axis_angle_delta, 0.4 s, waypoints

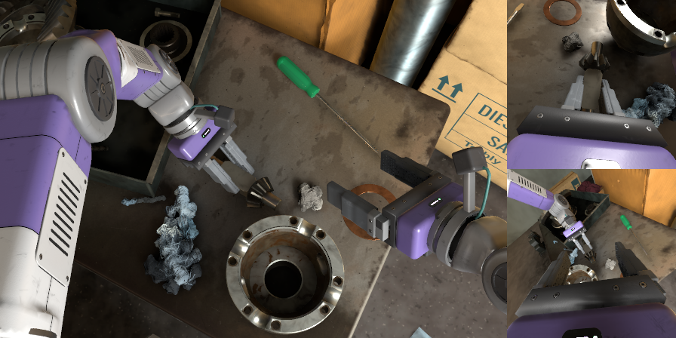R 461 43 245, 30 82 -48, 86 -45 -24, 84. L 455 227 48, -11 -68 -72, -99 16 0, 31. Camera 178 50 881, 33 18 -93, 47 -88 0

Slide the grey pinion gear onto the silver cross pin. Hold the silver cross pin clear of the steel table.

right position: 0.0 -0.1 0.0; rotation: 0.80 -0.12 0.58 0.1
left position: 0.0 0.1 -1.4; rotation: -0.76 -0.44 0.47 0.2; gripper: 0.0
